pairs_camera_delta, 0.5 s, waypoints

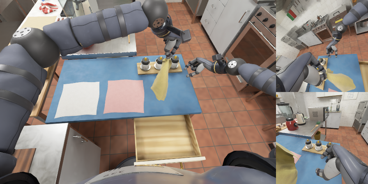R 274 -113 724, -62 44 65, -5 -85 53, 21, tips 15 22 124, 15 72 125, 6 43 74, -10 41 66, -22 39 60. L 136 -155 541, 1 53 85, -77 55 -33, 0, tips 14 -32 124, 18 -45 123, 6 -45 63, -10 -43 56, -22 -41 51. Base. Head -5 58. Camera 1610, 0 -53 -85

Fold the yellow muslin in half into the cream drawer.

R: position x=-38 y=+3 z=-13 rotation rx=+0.1 ry=-7.1 rz=+12.9 grip=+1 thumb thumb_x=+0 thumb_y=-1 thumb_z=+0 index index_x=+0 index_y=+0 index_z=+0 middle middle_x=+0 middle_y=+0 middle_z=+0 ring ring_x=+0 ring_y=+0 ring_z=+0 little little_x=+0 little_y=+0 little_z=+0 | L: position x=+0 y=+0 z=+0 thumb thumb_x=+4 thumb_y=-28 thumb_z=-11 index index_x=+5 index_y=+25 index_z=-15 middle middle_x=+0 middle_y=+0 middle_z=+0 ring ring_x=+0 ring_y=+0 ring_z=+0 little little_x=+0 little_y=+0 little_z=+0 | base forward=+0 left=+0 turn_left=+0.0
